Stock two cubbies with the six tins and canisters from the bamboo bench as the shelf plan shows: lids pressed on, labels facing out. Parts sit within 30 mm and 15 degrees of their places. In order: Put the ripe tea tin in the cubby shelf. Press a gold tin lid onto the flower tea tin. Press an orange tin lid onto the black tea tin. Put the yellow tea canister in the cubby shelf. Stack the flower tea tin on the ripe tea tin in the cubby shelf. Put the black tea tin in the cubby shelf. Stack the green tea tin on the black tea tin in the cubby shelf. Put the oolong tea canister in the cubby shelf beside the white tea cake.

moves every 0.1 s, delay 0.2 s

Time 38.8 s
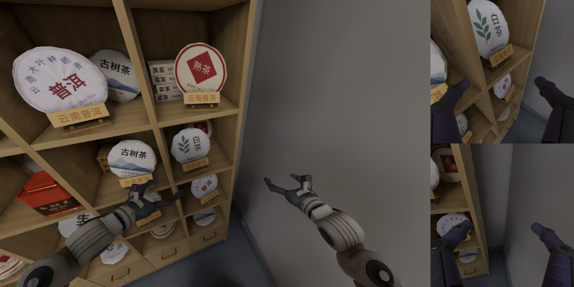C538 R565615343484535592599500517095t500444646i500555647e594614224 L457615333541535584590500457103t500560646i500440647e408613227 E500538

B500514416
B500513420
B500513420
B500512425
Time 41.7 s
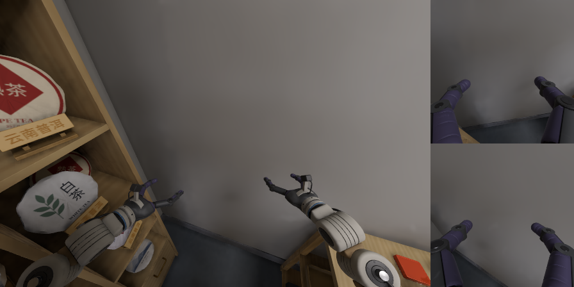C538 R565615343485535592599500517095t500444646i500555647e594614226 L457615333541535584590500457103t500560646i500440647e408613226 E500538

B505501451
B505501446
B506501443
B506501438
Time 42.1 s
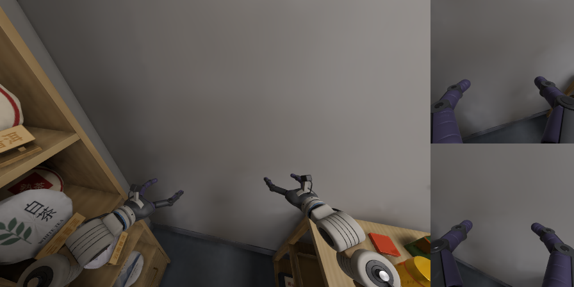C538 R565615343484535592599500517095t500444646i500555647e594614226 L456615333541535584590500457103t500560646i500440647e408613226 E500538

B506501436
B507501432
B507501429
B507501426
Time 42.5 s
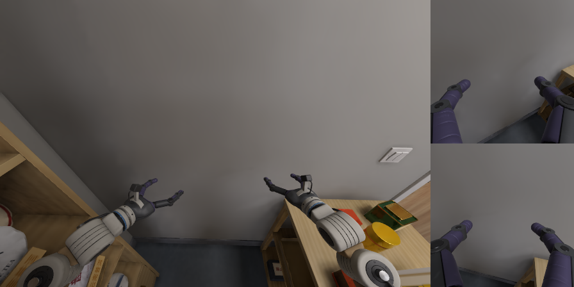C538 R565615343484535592599500517095t500444646i500555647e594614225 L457615333541535584590500457103t500560646i500440647e408613227 E500538

B508501422
B508501421
B509501418
B509501417
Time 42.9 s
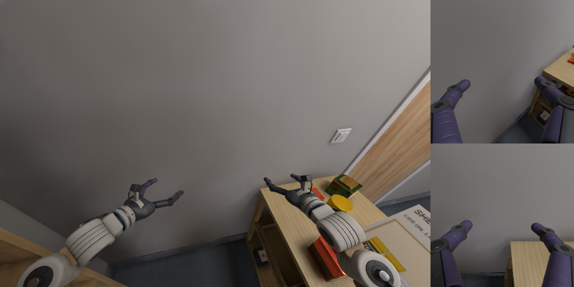C538 R565615343484535592599500517095t500444646i500555647e594614227 L457615333541535584590500457103t500560646i500440647e409613224 E500538

B508501415
B508501414
B509501414
B509501416
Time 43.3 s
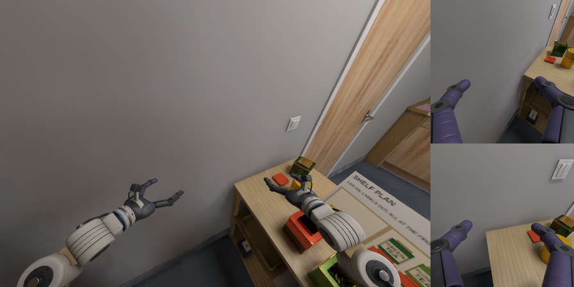C538 R565615343484535592599500517095t500444646i500555647e594614227 L457615333541535584590500457103t500560646i500440647e408613224 E500538

B509501414
B508501415
B508501416
B508501418
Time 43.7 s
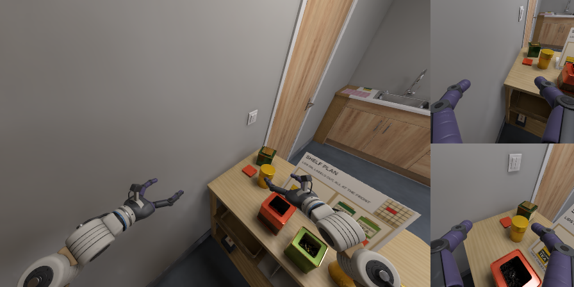C538 R565615343484535592599500517095t500444646i500555647e595614227 L457615333541535584590499457103t500560646i500440647e409613224 E500538

B508501418
B508501422
B508501425
B508501427
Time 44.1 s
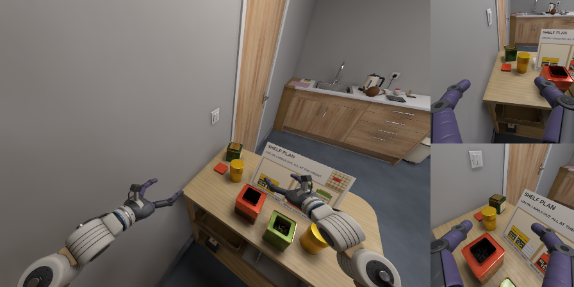C538 R565615343484535592599500517095t500444646i500555647e594614227 L457615333541535584590500457103t500560646i500440647e408613224 E500538

B507501431
B506501434
B506501436
B506501442
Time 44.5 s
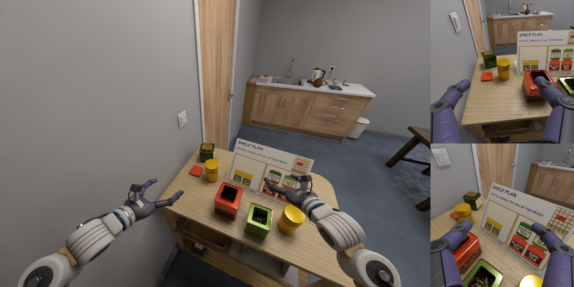C538 R565615343484535592599500517095t500444646i500555647e594614225 L457615333541535584590500457103t500560646i500440647e408613226 E500538

B506501445
B505501451
B504501455
B504500461
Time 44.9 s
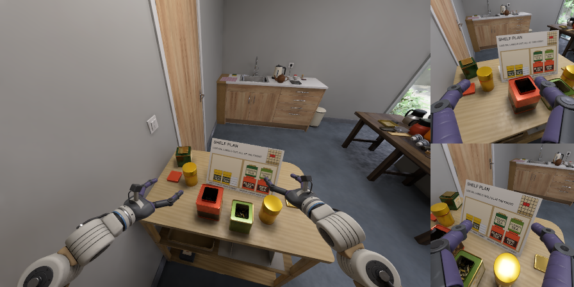C538 R565615343484535592599500517095t500444646i500555647e594614226 L457615333541535584590500457103t500560646i500440647e408613226 E500538

B503500466
B503501470
B503501476
B502500481
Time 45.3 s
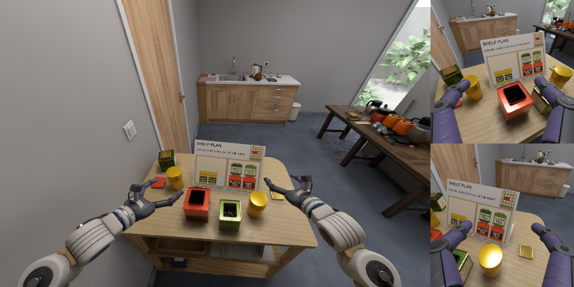C538 R565615343484535592599500517095t500444646i500555647e594614226 L456615333541535584590500457103t500560646i500440647e408613225 E500538

B501500487
B501500493
hold
hold
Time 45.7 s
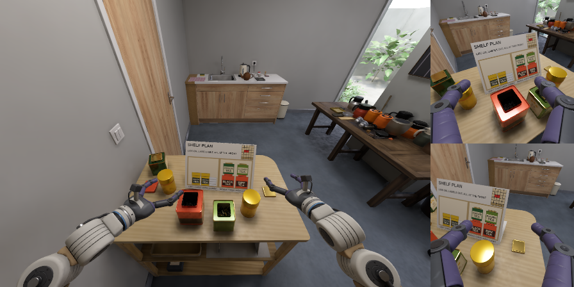C538 R565615343484535592599500517095t500444646i500555647e594614227 L457615333541535584590500457103t500560646i500440647e408613224 E500538

hold
R500500499 L500500499
R500504499e497506500 L500504499e499505501
R500510499e495514500 L500510499e497512501
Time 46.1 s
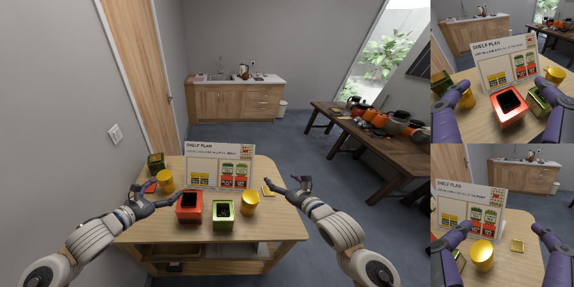C538 R565615343485535592599500517095t500444646i500555647e594614227 L457615333541535584590500457103t500560646i500440647e408613224 E500538

R500516499e495520500 L500516499e497518501
R500522498e495522498 L500522499e499520499
R500526498e494522497 L500526498e501521497
R500522499e495521499 L500522498e500520499
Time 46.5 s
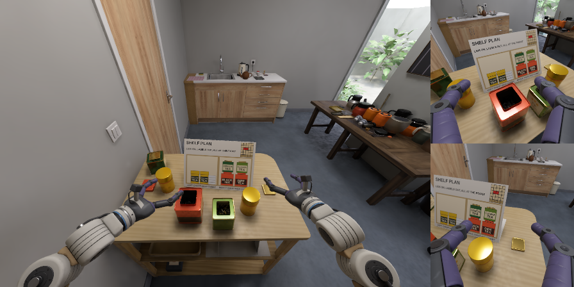C538 R565616343485535592599500517095t500444646i500555647e592615226 L456616333541535584590500457103t500560646i500440647e408613224 E500538

R500519499e497521500 L500520499e499520501
R500518499e498521501 L500518499e499520501
R500519499e498521500 L500519499e499521501
R500519499e498521500 L500519499e499520501
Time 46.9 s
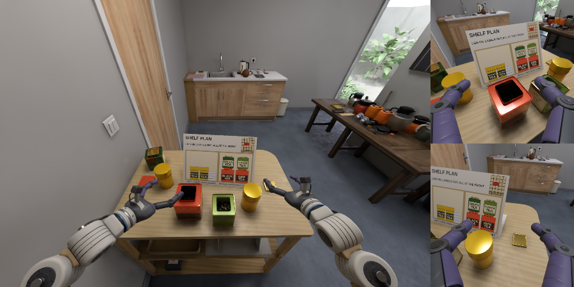C538 R565617343484535592599500517095t500444646i500555647e590615226 L457617333541535584590500456103t500560646i500440647e408613223 E500538

R500518499e498521500 L500518499e498520501
R500519499e498522500 L500519499e498521501
R500519499e497522500 L500519499e499521501
R500519499e497521500 L500519499e499520501
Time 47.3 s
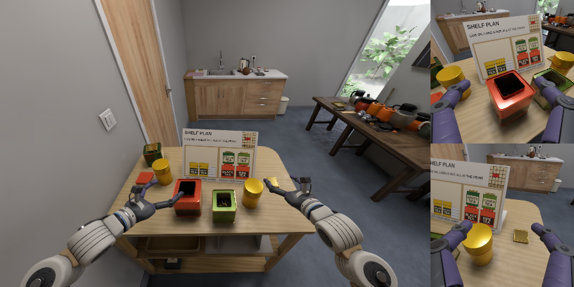C538 R565617343485535592599500517095t500444646i500555647e590615226 L457617333541535584590500457103t500560646i500440647e407613223 E500538

R500517499e498520500 L500517499e498519501
R500513499e499520502 L500513499e495519504
R500507499e499514502 L500507499e495513504
R500501499e499505501
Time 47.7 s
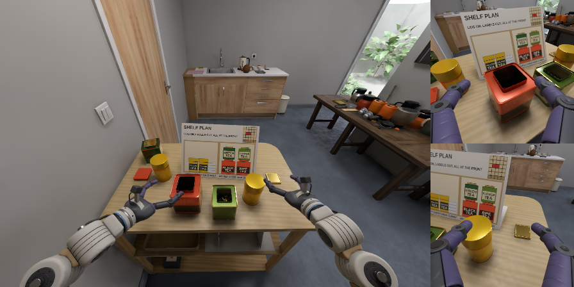C538 R565615343485535592599500517095t500444646i500555647e589614226 L456615332541535584590500457103t500560646i500440647e406611224 E500538

Re499500500
hold
hold
L500499499
R503500504499501500500 L495499502499499500500
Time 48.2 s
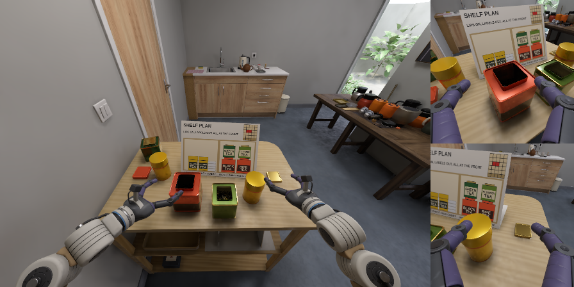C538 R565615343485535592599500517095t500444646i500555647e588615226 L456615332541535584590500457103t500560646i500440647e405612224 E500538

R507500511497502500500 L489499507499497500500
R513501521494503499500 L480500515498495501500
R519503530492504499500 L472501521496494501500
R523504538490506499500 L464501526495492501500
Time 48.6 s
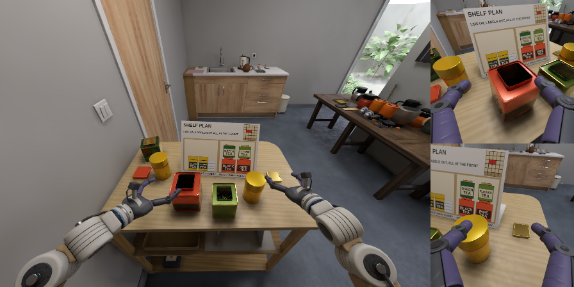C538 R568616349487539591599500514095t500444646i500555647e590616233 L452615336537536585592499460104t500560646i500440647e403612228 E500538

R526504542489507499500 L458501530495490501500
R524503537490506500500 L457501531495490502500
R519502529492505500500 L457501531495490502500
R513500519494503499500 L457500530495490502500
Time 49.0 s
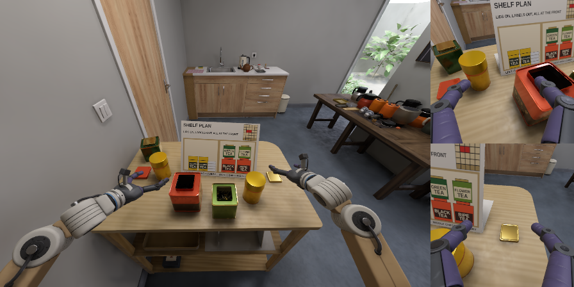C538 R580619367496553584600501504095t500444646i500555647e592612254 L432617350524544586597498474104t500560646i500440647e396608238 E500538

R508499511496502499500 L456500531494490502500
R504499504 L457500531494490501500
L458501531495490501500
L462501528495491502500
